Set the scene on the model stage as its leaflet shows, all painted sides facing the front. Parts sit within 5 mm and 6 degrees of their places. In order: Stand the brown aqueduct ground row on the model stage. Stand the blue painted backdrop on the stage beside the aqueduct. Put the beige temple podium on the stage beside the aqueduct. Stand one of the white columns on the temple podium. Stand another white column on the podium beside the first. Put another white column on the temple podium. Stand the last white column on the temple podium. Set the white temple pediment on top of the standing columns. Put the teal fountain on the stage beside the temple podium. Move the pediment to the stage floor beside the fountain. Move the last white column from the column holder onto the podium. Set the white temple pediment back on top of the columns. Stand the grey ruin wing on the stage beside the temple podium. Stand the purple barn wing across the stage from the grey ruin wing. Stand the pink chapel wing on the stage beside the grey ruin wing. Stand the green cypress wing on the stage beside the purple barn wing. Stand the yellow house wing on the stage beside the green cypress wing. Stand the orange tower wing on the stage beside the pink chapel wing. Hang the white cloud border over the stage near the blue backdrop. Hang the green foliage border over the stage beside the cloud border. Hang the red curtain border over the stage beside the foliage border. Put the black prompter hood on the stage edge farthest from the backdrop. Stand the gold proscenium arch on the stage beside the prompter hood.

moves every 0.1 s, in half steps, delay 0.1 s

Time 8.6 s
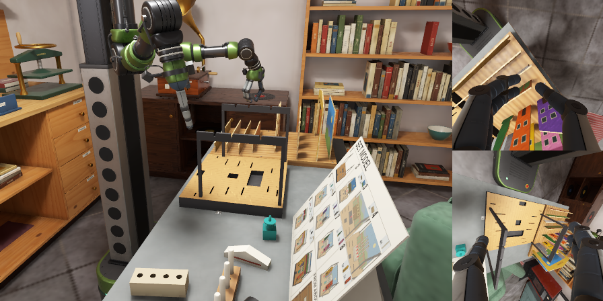C522 R476558474512583555482447583126t500425646i512574647m488574647e425535526 L534595638491600499583508555023t500521646i512480646m488480646e438534633

L502530419498542502500
L501534411496546501500
L503534408496548501500
L503536408495548503500
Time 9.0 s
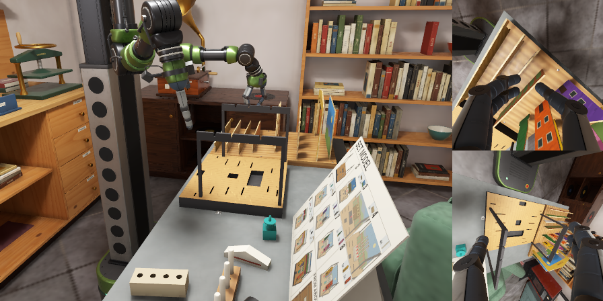C522 R476558474512583555482447583126t500425646i512574647m488574647e425535526 L535601623490599501595510531023t500521646i512480646m488480646e440534634

L505536410495548503500
L505536412495548503500
L504538418495546503500
L503538426495544503500
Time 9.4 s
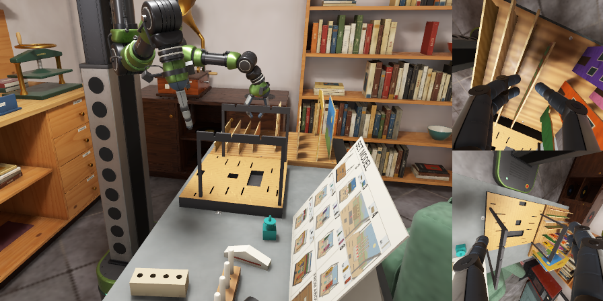C522 R476558474512583555482447583126t500425646i512574647m488574647e425535526 L536607608488599502599512503023t500521646i512480646m488480646e445534634

L500536443495540503500
L500534460496534501500
L499538480496522501500
L499542492496512499500
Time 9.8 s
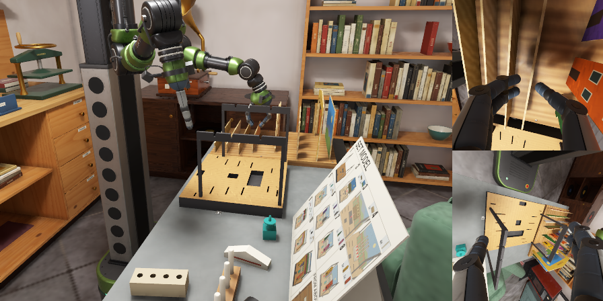C522 R476558473512583555482447583126t500425646i512574647m488574647e425535526 L536614599486599504597514482023t500521646i512480646m488480646e449535632

L498542498498506500500
L498536502
L498524502
hold
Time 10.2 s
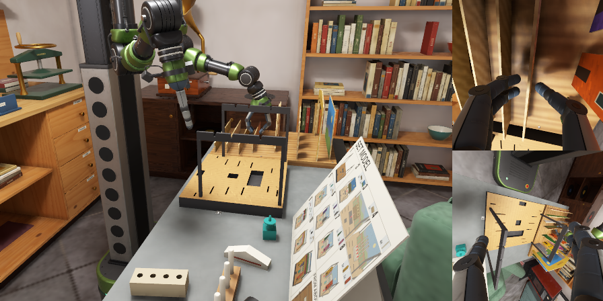C522 R476558474512583555482447583126t500425646i512574647m488574647e425535526 L536620599486599503597514479023t500521646i512480646m488480646e451535632

hold
hold
Lt500495500i500504500m500504500
Lt500494500i500505500m500505500
Lt500494500
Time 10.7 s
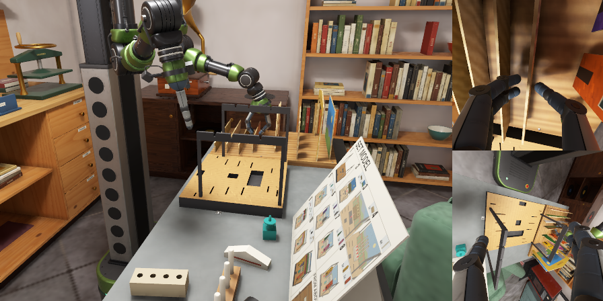C522 R476558474512583555482447583126t500425646i512574647m488574647e425535526 L536621599487599503597514479017t500518646i512483647m488483647e451535632

Lt500494500i500505500m500505500
Lt500494500i500505500m500505500
Lt500494500i500505500m500505500
Lt500494500i500505500m500505500
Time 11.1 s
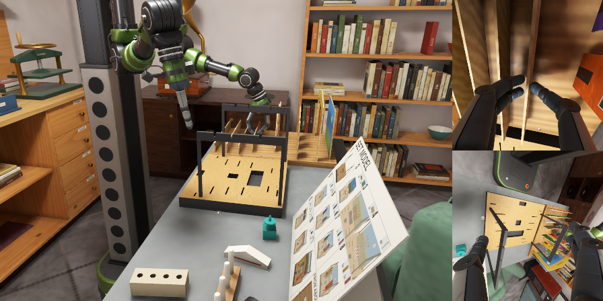C522 R476558474512583555482447583126t500425646i512574647m488574647e425535526 L536621599487599503597514479005t500511646i512488647m488488647e451535632

Lt500499500i500505500m500505500
L498496500t500500499i500505500m500505500
L498484500t500497499i500501500m500501500
L498470500t500485493i500507496m500507496
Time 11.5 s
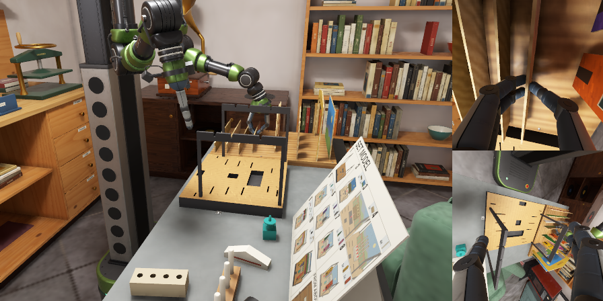C522 R476558474512583555482447583126t500425646i512574647m488574647e425535526 L536620599487599503597514479002t500511646i512492647m488492647e451535632

L498450502t500475487i500515492m500515492
L500434500t500471482i500522488m500522488
L505412495
L512394486500498502500t500474484i500522488m500522488
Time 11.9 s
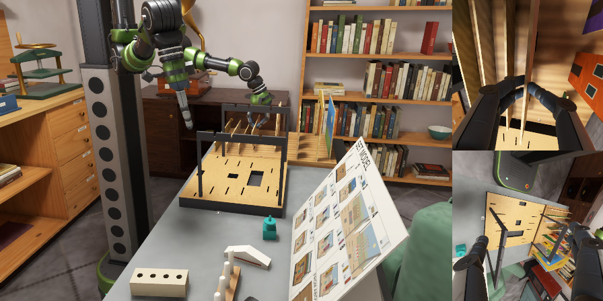C522 R476558474512583555482447583126t500425646i512574647m488574647e425535526 L537610599487599503597514479000t500506645i512492646m488492646e449535633

L520382473
L528380464499500504500
L533380456497502504500
L535380453497504504500
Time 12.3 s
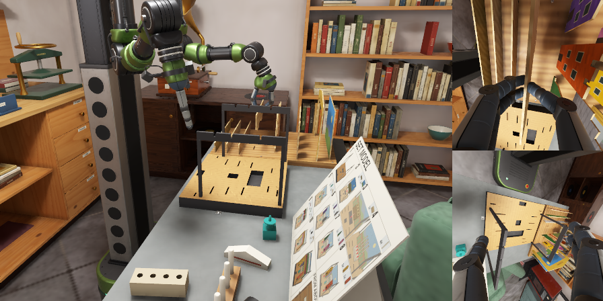C522 R476558474512583555482447583126t500425646i512574647m488574647e425535526 L541590593486599503597515479000t500506645i512492646m488492646e453534631

L536382447497504504500
L539384443
L538394433499502504500
L536400420499502504500
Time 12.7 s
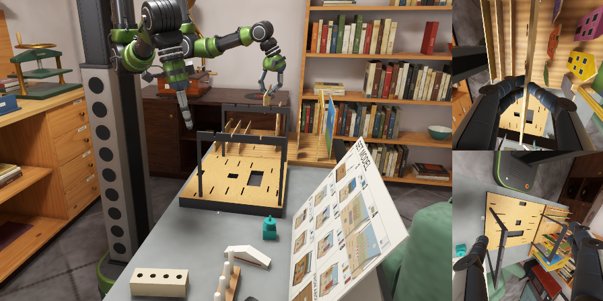C522 R476558474512583555482447583126t500425646i512574647m488574647e425535526 L548570583484599502596516477000t500506645i512492646m488492646e465533624

L532414406499500504500
L530422395
L525432388502498500500
L519438384
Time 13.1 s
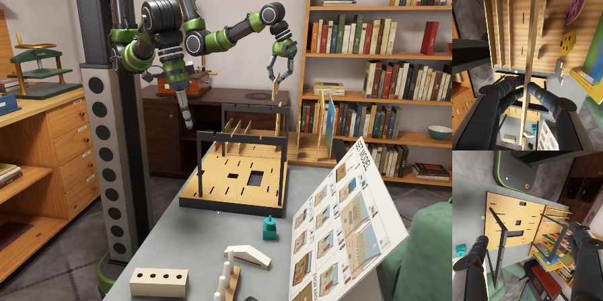C522 R476558473512583555482447583126t500425646i512574647m488574647e425535526 L553556566482598502596518478000t500506645i512492646m488492646e478528613

L516446379504498499500
L514448377505498497500
L516450377505498497500
L516448379505498497500
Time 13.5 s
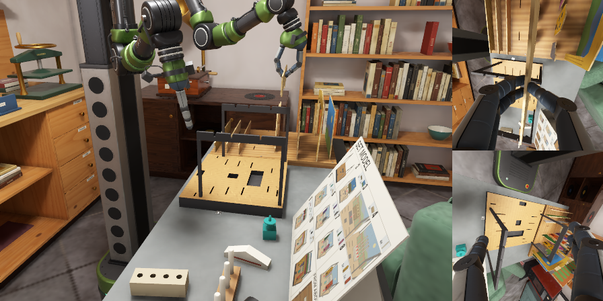C522 R476558473512583555482447583126t500425646i512574647m488574647e425535526 L557547544483598505596517479000t500506645i512492646m488492646e488520599

L518448379504498499500
L518448379504498499500
L519450382505498497500
L519452386505498497500t500475485i500523487m500523487
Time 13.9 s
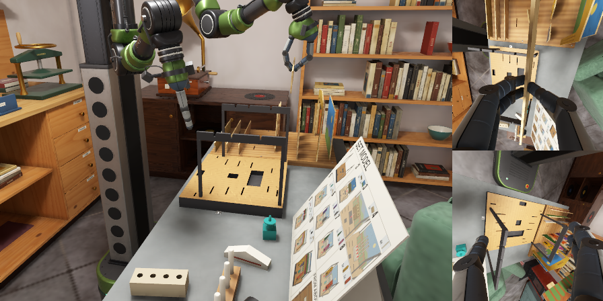C522 R476558473512583555482447583126t500425646i512574647m488574647e425535526 L560539523484598508597518481000t500506645i512492646m488492646e496506583

L515456399
L513460415502498498500
L509470437
L506478456
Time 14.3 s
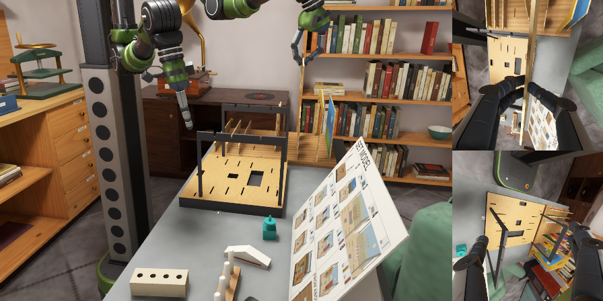C522 R476558473512583555482447583126t500425646i512574647m488574647e425535527 L563533507485598511597517482000t500507645i512492646m488492646e500490570

hold
L499494494500500498500
hold
hold
